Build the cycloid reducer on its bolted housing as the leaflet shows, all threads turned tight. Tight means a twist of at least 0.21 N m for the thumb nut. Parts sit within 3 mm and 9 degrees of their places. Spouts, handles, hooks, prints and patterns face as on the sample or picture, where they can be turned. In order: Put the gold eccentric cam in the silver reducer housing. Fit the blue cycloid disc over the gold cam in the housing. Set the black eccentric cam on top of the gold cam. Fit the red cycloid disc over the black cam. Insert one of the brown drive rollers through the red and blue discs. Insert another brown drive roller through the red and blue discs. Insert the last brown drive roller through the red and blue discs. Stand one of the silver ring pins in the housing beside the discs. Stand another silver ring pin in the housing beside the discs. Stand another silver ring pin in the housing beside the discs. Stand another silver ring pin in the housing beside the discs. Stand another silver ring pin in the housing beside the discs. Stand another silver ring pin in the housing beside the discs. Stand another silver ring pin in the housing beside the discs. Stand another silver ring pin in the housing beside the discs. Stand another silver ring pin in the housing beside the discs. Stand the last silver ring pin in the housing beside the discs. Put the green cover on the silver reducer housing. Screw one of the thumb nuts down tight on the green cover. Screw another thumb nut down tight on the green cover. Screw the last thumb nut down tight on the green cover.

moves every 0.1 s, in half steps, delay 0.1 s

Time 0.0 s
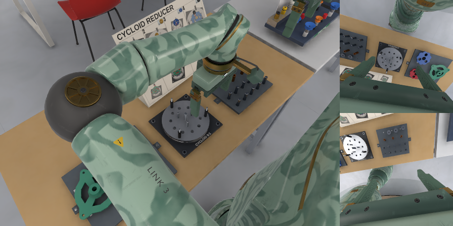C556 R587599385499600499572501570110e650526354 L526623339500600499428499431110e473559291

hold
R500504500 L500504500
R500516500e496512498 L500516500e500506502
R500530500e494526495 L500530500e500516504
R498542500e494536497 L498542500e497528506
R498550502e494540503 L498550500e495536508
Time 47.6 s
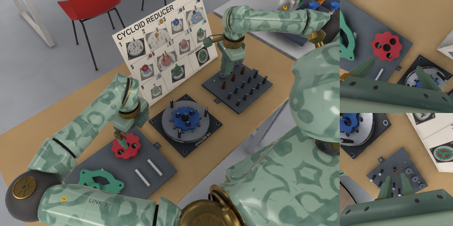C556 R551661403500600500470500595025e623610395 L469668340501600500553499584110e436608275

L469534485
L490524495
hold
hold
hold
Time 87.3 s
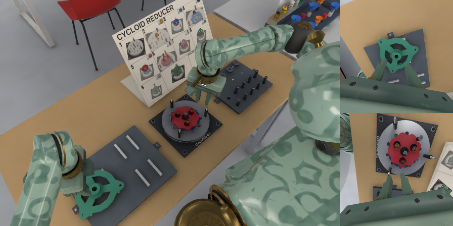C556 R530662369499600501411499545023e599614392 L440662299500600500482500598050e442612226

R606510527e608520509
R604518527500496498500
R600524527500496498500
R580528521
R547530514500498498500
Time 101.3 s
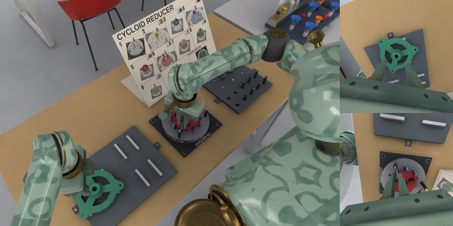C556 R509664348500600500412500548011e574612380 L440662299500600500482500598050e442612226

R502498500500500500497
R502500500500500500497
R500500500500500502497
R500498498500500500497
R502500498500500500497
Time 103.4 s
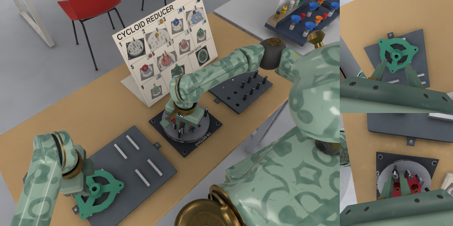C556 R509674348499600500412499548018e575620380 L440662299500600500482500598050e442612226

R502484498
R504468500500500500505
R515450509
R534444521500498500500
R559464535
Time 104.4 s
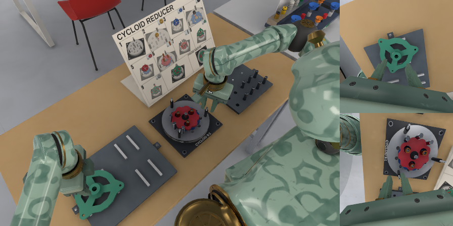C556 R533663363499600500411499546023e597613392 L440662299500600500482500598050e442612226

R590506552
R590510552498496498500
R590512552
R590516552500498498500
R586518550500496498500e594524484
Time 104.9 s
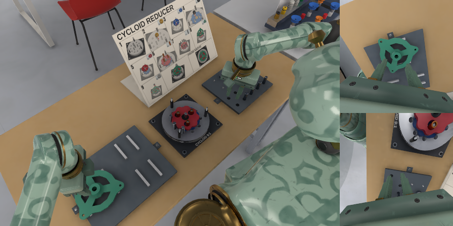C556 R557665378499600500410499543023e626616394 L440662299500600500482500598050e442612226

R578520545
R554522531
R527522514
R508514505
hold
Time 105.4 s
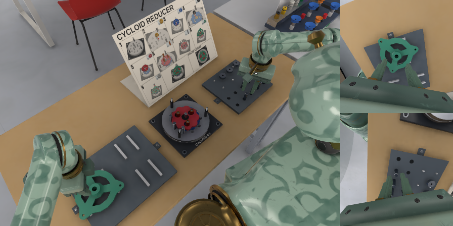C556 R572671386499600499409500541023e644621390 L440662298500600500482500598050e442612226

hold
hold
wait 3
R502508498502498500500
R502518498
R502522500
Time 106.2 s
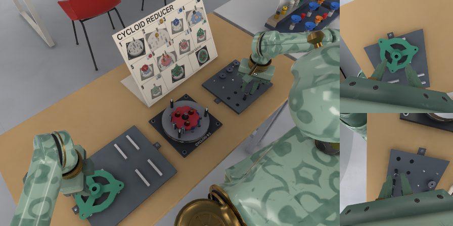C556 R572672386500600500409500541023e644622390 L440662299500600500482500598050e442612226

R502522500
R502520500
R500518500
hold
hold
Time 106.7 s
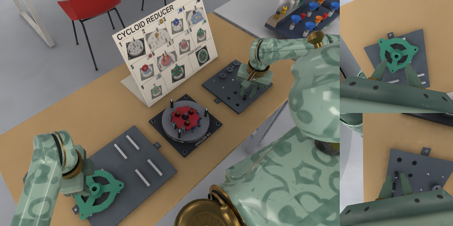C556 R572678387500600500409500541023e645626390 L440662299500600500482500598050e442612226

R500500498500500500485
hold
hold
hold
R500496500
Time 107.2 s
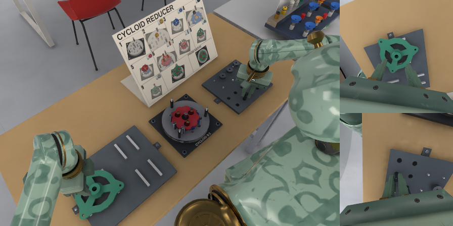C556 R572678387500600500409500541011e645626390 L440662299500600500482500598050e442612226

R500484500500500500497
R498470498500500500497
R479456484500494500500
R456446470500486500500
R437448458500480500500
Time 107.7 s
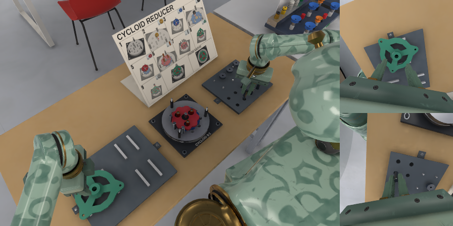C556 R569670384500600500407500538011e643622391 L440662299500600500482500598050e442612226

R428458450500476500500
R424462447500476500500
R424462447500476500500
R422466447498474502500
R421470445498474502500e406488494
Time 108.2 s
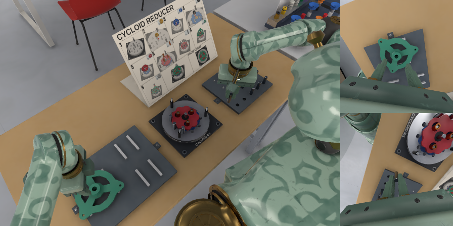C556 R549659370501600501401500516011e619613395 L440662299500600500482500598050e442612226

R421478445500474502500e403492485
R419486445500474502500e402494477
R419492443500474502500e404500471
R421500445500474502500e410510468
R434524454500478502500e428528470
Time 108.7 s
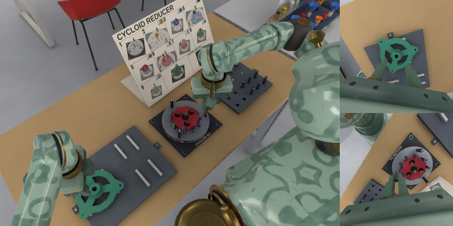C556 R527655354500600500400500490011e592610390 L440662298500600500482500598050e442612226

R453544468500484502500e450544474
R475546484500492502500
R494536495
R502520500
hold
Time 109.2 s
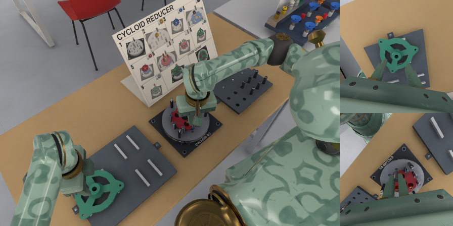C556 R518664348500600500402500480011e580619384 L440662299500600500482500598050e442612226

hold
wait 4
R500506498
R500512498
R500516500
R500518500
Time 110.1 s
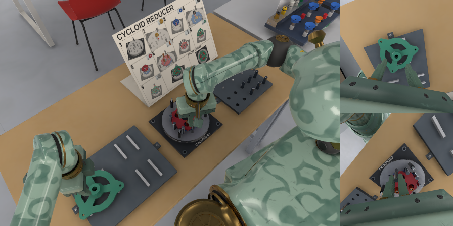C556 R518666348500600500402500481011e581621384 L440662299500600500482500598050e442612226

R502524500
R502530498
R500526498
R500518500
hold
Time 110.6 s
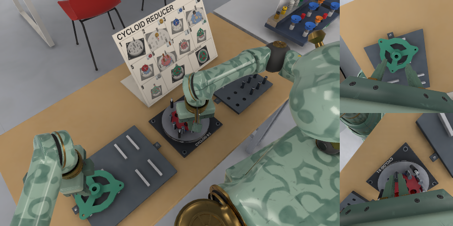C556 R518673348500600500402500481011e581626383 L440662299500600500482500598050e442612226

hold
R502500498
R502500498500500498497
R500500498500500498497
hold
R500500500500500500507
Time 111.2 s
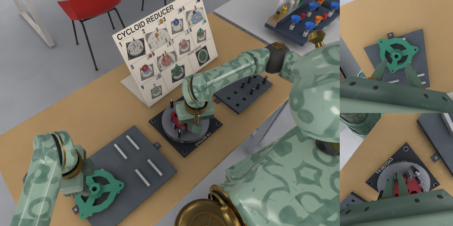C556 R518674348500600500402500481011e581627383 L440662299500600500482500598050e442612226

hold
hold
hold
hold
hold
R502496500
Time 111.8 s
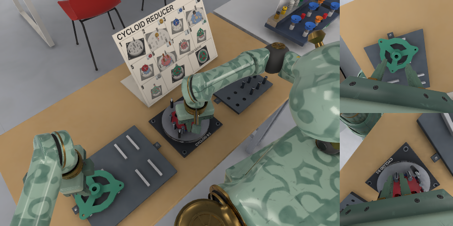C556 R518674348501600500402501481018e581627383 L440662299500600500482500598050e442612226

R502484500
R504468502500502502505
R519452518500510502500
R539444536500520500500e538456525
R558462553500530498500e563468532
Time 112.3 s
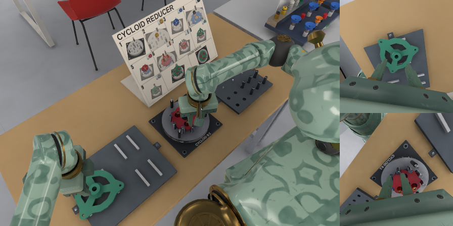C556 R521666351500600500401500486023e583621385 L440662298500600500482500598050e442612226

R570486566500538500500e583482533
R576498571500542500500e594490530
R578502571500542498500e592494522
R576504571500540498500
R576506571500540500500
